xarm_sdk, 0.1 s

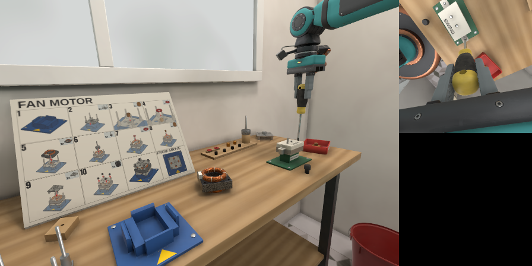R 517 -2 232, 0 0 -100, 99 -11 0, 31. Camera 72 581 262, 90 -38 -22, -40 -91 -5
arm.set_servo_cartesian([516.9, -2.2, 231.9, 179.8, -0.2, 83.7])
arm.set_gripper_position(241)

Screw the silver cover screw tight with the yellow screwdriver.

arm.set_servo_cartesian([514.2, -0.7, 229.8, 179.9, -0.2, 50.7])
arm.set_gripper_position(167)
